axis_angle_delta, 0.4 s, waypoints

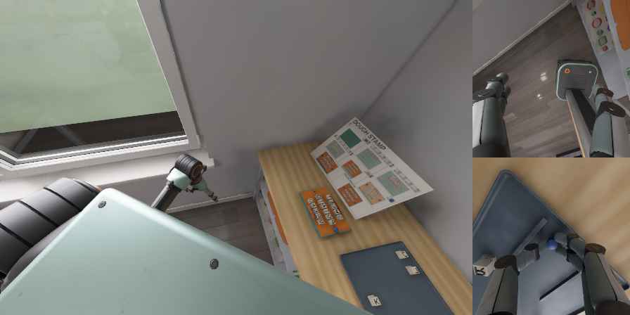R 124 -739 22, 0 0 -100, -98 20 0, 12, tips 0 -15 145, 12 13 147, -12 13 147. L 322 289 114, 0 0 -100, 0 -100 0, 126, tips 0 75 145, 12 -74 147, -12 -74 147. Base. Camera 118 27 804, 54 23 -81, 39 -92 0

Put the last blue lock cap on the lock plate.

right position: 0.0 0.0 0.5; rotation: -0.97 0.03 0.24 0.3; gripper: 0.0; thumb: 0.0 0.9 -0.4; index: 0.0 -0.8 -0.3; middle: 0.0 -0.8 -0.3
left position: 0.0 0.0 -0.1; rotation: -0.86 -0.51 -0.03 0.1
base: -0.1 0.0 0.0
